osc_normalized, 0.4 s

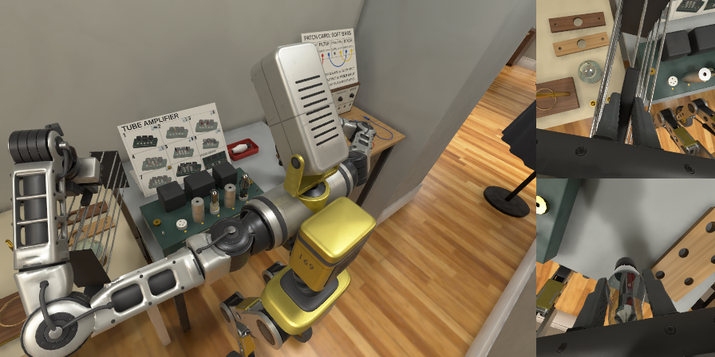R 387 -301 175, 0 0 -100, 62 -79 0, 42. L 377 402 376, 37 -20 -91, -47 -88 0, 16. Base. Camera -209 418 885, 50 -54 -68, -65 -75 12

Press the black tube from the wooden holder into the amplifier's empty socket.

[0.134, 0.651, 0.294, 0.001, 0.001, -0.476, 0.45, 0.000, 0.000, 0.000, 0.000, 0.000, 0.000, 0.99, 0.000, 0.000, 0.000]
